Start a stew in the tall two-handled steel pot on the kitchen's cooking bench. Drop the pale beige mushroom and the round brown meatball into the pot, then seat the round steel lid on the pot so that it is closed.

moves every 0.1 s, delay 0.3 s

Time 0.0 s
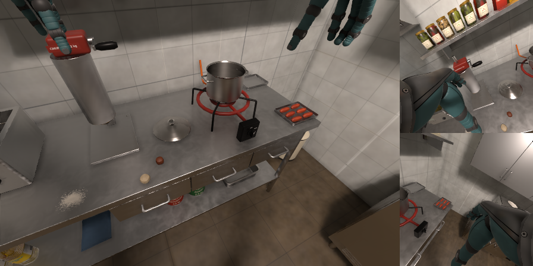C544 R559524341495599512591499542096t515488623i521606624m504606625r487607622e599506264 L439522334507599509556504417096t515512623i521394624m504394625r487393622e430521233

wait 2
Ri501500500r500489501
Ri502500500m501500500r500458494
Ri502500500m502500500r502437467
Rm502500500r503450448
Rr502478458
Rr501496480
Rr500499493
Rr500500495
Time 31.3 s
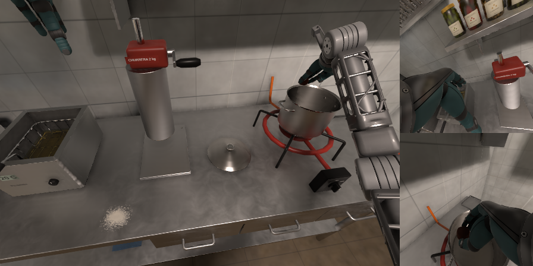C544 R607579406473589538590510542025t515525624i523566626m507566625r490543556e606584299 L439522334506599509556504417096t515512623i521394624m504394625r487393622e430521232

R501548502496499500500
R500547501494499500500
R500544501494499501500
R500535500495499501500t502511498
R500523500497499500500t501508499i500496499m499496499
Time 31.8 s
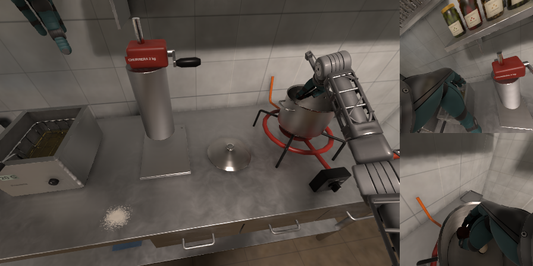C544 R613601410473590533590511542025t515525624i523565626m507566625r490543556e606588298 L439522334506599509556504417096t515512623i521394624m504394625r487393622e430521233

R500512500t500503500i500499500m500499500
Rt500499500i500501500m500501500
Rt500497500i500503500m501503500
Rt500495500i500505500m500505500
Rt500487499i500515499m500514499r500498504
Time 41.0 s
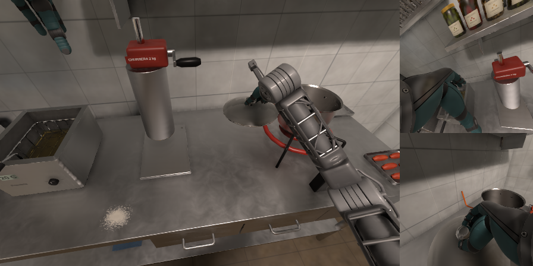C544 R553586385465582546580501561031t515522624i524571625m506567625r490543556e600603296 L439522334506599509556504417096t515512623i521394624m504394625r487393622e430521233

R552478512500508500500
R554481511500508500500
R556486509500507499500
R556494509501506500500e520490492
R556502510501506500500
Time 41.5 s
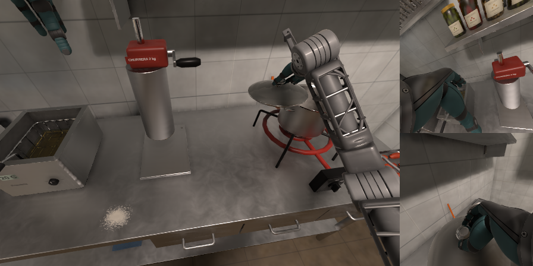C544 R577571392472582550588500548031t515522624i524571625m506566625r490543556e605593297 L439522334506599509556504417096t515512623i521394624m504394625r487393622e430521233

R555510511500505500500
R552516511
R544518510
R534516507
R520510504
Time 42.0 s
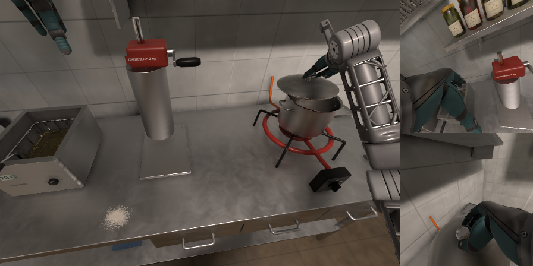C544 R606569397477582553592500539031t515522624i524571626m506566625r490543556e613589294 L439522334507599509556504417096t515512623i521394624m504394625r487393622e430521233

R509504502
R502500501
hold
hold
R498505499503501502500
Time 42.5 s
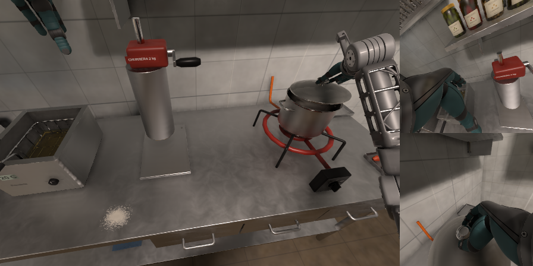C544 R621576400478582553592500538031t515522624i524571626m506566625r490543556e618590290 L439522334506599509556504417096t515512623i521394624m504394625r487393622e430521233

R497510498506501504500
R498512497506500504500t504519495i498488497m500492497e513510487
R499510498
R500510499502500501500
R500510500
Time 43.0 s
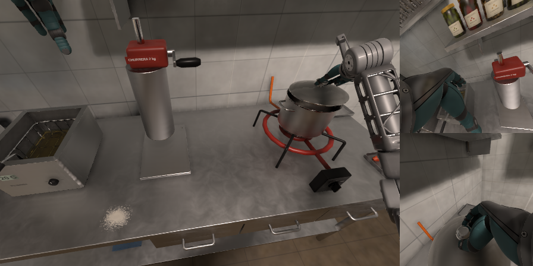C544 R620578400476579556593501537031t515522624i524571626m506566625r490543556e620592288 L439522334506599509556504417096t515512623i521394624m504394625r487393622e430521233

R500507500
hold
hold
Rt501510498i499494499m500497499
Rt499500500i500499500m500499500
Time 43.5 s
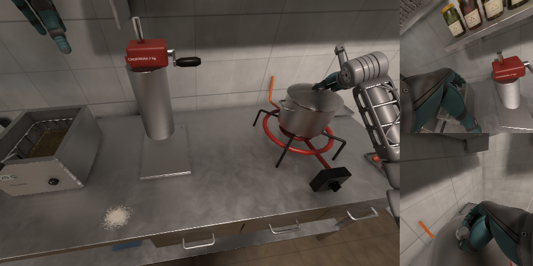C544 R620583400474576560593502538031t516522624i524571625m506566625r490543556e623595285 L439522334506599509556504417096t515512623i521394624m504394625r487393622e430521233

Rt500498500i500502500m500502500
Rt500496500i500504500m500505500
Rt500491500i500510500m500515500r500499502
Rt500490500i499511500m500519501r500499505
Rt500494500i499507500m500519501r500498506
Rm500509500r500498506
Rm500499500r500499505
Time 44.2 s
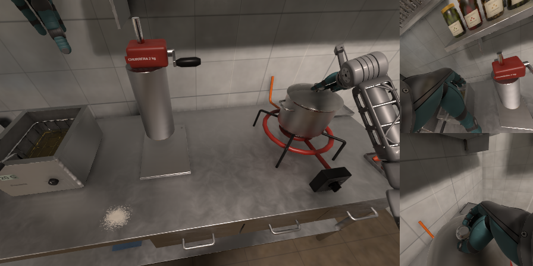C544 R620583400474576559593502538041t516517624i524576626m506570624r490542557e623595285 L439522334506599509556504417096t515512623i521394624m504394625r487393622e430521233

Rt500501500i500499500m500495500
Rt499500500i500500499
hold
R501495497t500493500i500507500m500506500
R504488491
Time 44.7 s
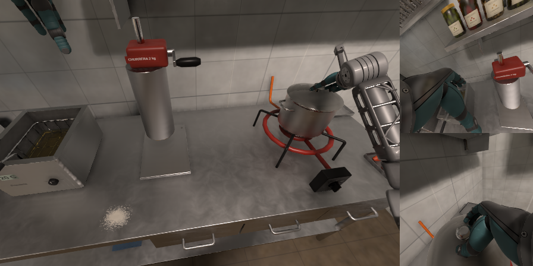C544 R620583400474576559593502538058t515511624i524583626m506584625r490540565e623595285 L439522334506599509556504417096t515512623i521394624m504394625r487393622e430521233

R505481484
R504478479
R497477473
R489476466
R484478462
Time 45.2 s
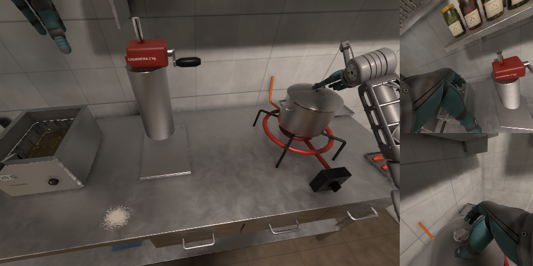C544 R621579396474576560593502538069t515505624i524589625m506589625r490540566e625594283 L439522334506599509556504417096t515512623i521394624m504394625r487393622e430521233

R482480463e511495489
R484484469e508495492
R488488478
R493494487
hold
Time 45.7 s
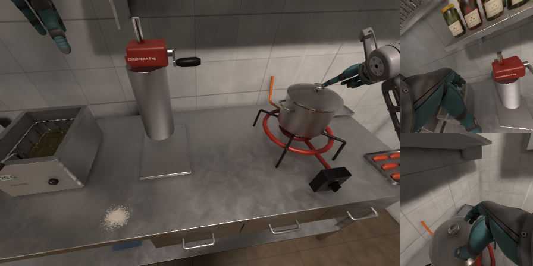C544 R616568380475576560593502537069t515504624i524589625m506589625r490540566e631592278 L439522334507599509556504417096t515512623i521394624m504394625r487393622e430521233

hold
R500500500
hold
hold
hold
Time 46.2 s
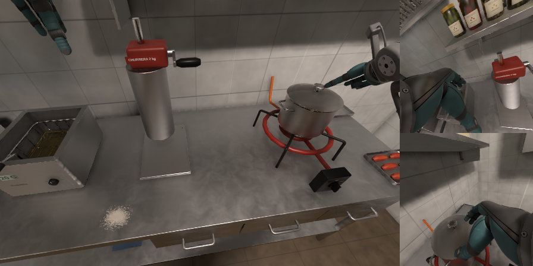C544 R612565373474576560593502537069t515504624i524589625m506589625r490540566e632591276 L439522334506599509556504417096t515512623i521394624m504394625r487393622e430521233

hold
hold
hold
hold
hold
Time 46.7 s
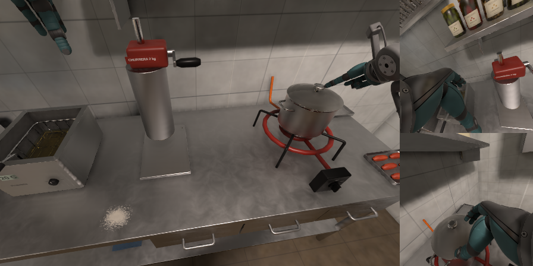C544 R612564373474576559593502538069t515504624i524589625m506589625r490540566e632591276 L439522334506599509556504417096t515512623i521394624m504394625r487393622e430521233

hold
hold
hold
hold
hold
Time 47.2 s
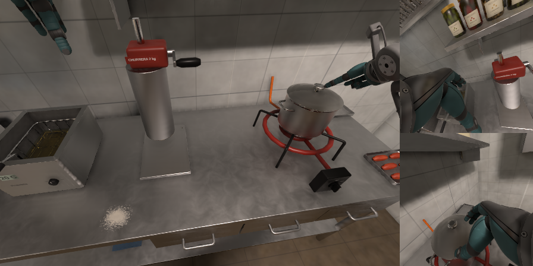C544 R612564373474576559593502538069t515504624i524589625m506589625r490540566e632591276 L439522334506599509556504417096t515512623i521394624m504394625r487393622e430521233

done
